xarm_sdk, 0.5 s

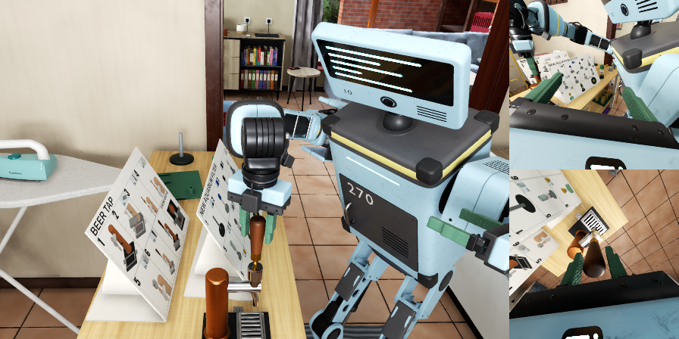R 527 36 300, 0 0 -100, -51 86 0, 41. L 258 268 376, 3 -100 -7, -98 -1 -21, 110. Base. Camera 904 540 783, -51 -71 -48, -82 57 4
right.set_servo_cartesian([527.3, 36.1, 300.0, -180.0, -0.1, -149.6])
right.set_gripper_position(314)
left.set_servo_cartesian([258.0, 268.1, 375.9, -108.5, -77.3, -160.3])
left.set_gripper_position(850)
base.move(0.0, 0.0, 0.0)

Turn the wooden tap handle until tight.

right.set_servo_cartesian([527.2, 36.3, 300.0, -179.9, -0.1, -184.8])
right.set_gripper_position(198)
